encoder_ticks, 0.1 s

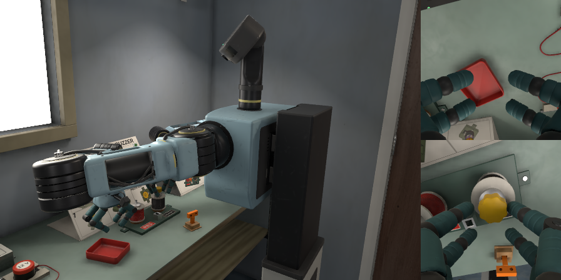R joints 76 35 -87 97 -103 86 -11, 469 -109 102, 0 0 -100, -27 -96 0, 36, tips 19 -26 131, 19 26 131, -19 26 131, -19 -26 131. L joints 84 73 -95 133 -100 83 138, 351 242 132, 0 0 -100, 23 97 0, 32, tips 19 24 109, 19 -24 109, -19 -24 110, -19 24 109. Torso joints 721. Base. Camera -341 834 622, 51 -82 -24, -85 -53 3
2909,2441,1054,3157,881,3025,1921,36,19,-26,131,19,26,131,-19,26,131,-19,-26,131,2998,2877,965,3562,915,2994,3614,32,19,24,109,19,-24,109,-19,-24,110,-19,24,109,721,0,0,2048

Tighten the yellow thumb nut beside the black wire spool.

2927,2466,1031,3168,897,3009,1432,36,19,-26,131,19,25,131,-19,26,131,-19,-25,131,2998,2877,965,3562,915,2994,3614,32,19,24,109,19,-24,109,-19,-24,110,-19,25,109,721,0,0,2048
